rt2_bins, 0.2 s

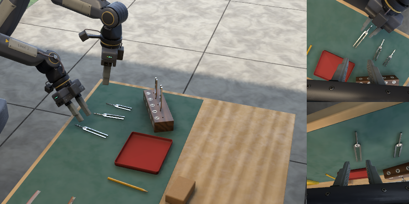R 430 262 59, 63 -10 -77, 15 99 0, 34. L 521 265 235, -13 -6 -99, -42 91 0, 40. Camera 1181 -1035 1084, -30 78 -54, 93 37 2

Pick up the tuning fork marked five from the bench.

0 129 128 126 128 128 128 176 128 128 128 128 128 128 162
